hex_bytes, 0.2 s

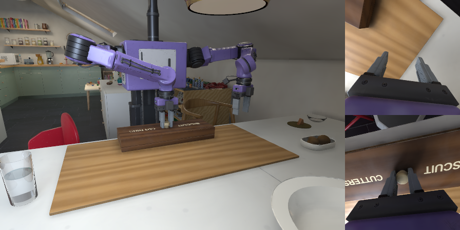R -25 288 858, 0 100 1, 93 0 36, 29. L 324 237 917, 0 100 0, 78 0 63, 70. Base. Camera 366, 0 27 96, 100 -1 0

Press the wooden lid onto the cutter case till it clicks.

7FD7FF855800800800FF1800800800800800800400800800800
